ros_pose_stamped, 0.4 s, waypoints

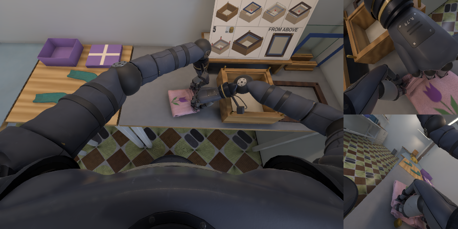R 409 -121 817, -2 29 -96, -4 96 29, 0, tips 14 35 125, 21 49 125, 4 51 126, -13 47 122, -28 49 110. L 526 -110 817, -3 49 -87, -3 87 49, 0, tips 15 -39 125, 22 -52 126, 4 -52 126, -13 -47 122, -28 -49 109. Base. Head 0 66. Camera 110 -1 1409, 41 0 -91, 0 -100 0
right_pose: {position: {x: 0.4090, y: -0.1208, z: 0.8165}, orientation: {x: 0.021, y: -0.989, z: -0.147, w: 0.006}}
right_gripper: {position: 0.0000}
right_thumb: {thumb_x: 0.0143, thumb_y: 0.0352, thumb_z: 0.1252}
right_index: {index_x: 0.0212, index_y: 0.0492, index_z: 0.1253}
right_middle: {middle_x: 0.0038, middle_y: 0.0511, middle_z: 0.1260}
right_ring: {ring_x: -0.0128, ring_y: 0.0472, ring_z: 0.1218}
right_little: {little_x: -0.0278, little_y: 0.0489, little_z: 0.1096}
left_pose: {position: {x: 0.5259, y: -0.1096, z: 0.8170}, orientation: {x: 0.018, y: -0.967, z: -0.252, w: 0.011}}
left_gripper: {position: 0.0000}
left_thumb: {thumb_x: 0.0154, thumb_y: -0.0387, thumb_z: 0.1254}
left_index: {index_x: 0.0222, index_y: -0.0523, index_z: 0.1263}
left_middle: {middle_x: 0.0040, middle_y: -0.0521, middle_z: 0.1263}
left_ring: {ring_x: -0.0126, ring_y: -0.0470, ring_z: 0.1217}
left_little: {little_x: -0.0277, little_y: -0.0490, little_z: 0.1092}
base: {forward: 0.0000, left: 0.0000, turn_left: 0.000}
head: {pan: -0.001, tilt: 1.151}

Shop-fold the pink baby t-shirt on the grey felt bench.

right_pose: {position: {x: 0.4092, y: -0.1207, z: 0.8163}, orientation: {x: 0.020, y: -0.992, z: -0.121, w: 0.007}}
right_gripper: {position: 0.0358}
right_thumb: {thumb_x: 0.0151, thumb_y: 0.0205, thumb_z: 0.1240}
right_index: {index_x: 0.0207, index_y: 0.0735, index_z: 0.1246}
right_middle: {middle_x: 0.0038, middle_y: 0.0711, middle_z: 0.1253}
right_ring: {ring_x: -0.0135, ring_y: 0.0722, ring_z: 0.1222}
right_little: {little_x: -0.0279, little_y: 0.0731, little_z: 0.1098}
left_pose: {position: {x: 0.5261, y: -0.1090, z: 0.8173}, orientation: {x: 0.018, y: -0.981, z: -0.195, w: 0.010}}
left_gripper: {position: 0.0380}
left_thumb: {thumb_x: 0.0154, thumb_y: -0.0197, thumb_z: 0.1237}
left_index: {index_x: 0.0208, index_y: -0.0733, index_z: 0.1254}
left_middle: {middle_x: 0.0039, middle_y: -0.0732, middle_z: 0.1252}
left_ring: {ring_x: -0.0130, ring_y: -0.0692, ring_z: 0.1220}
left_little: {little_x: -0.0273, little_y: -0.0747, little_z: 0.1091}
base: {forward: -0.0001, left: 0.0000, turn_left: 0.000}
head: {pan: 0.001, tilt: 1.150}
